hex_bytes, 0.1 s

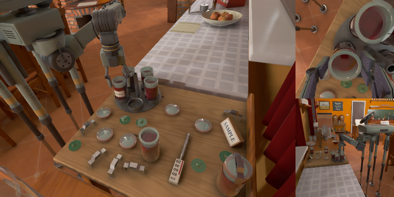R -150 406 582, 0 100 0, 99 0 13, 64. Base. Camera 504, -5 66 75, 100 7 0

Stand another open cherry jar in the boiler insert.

8008008008008008006BB800800800
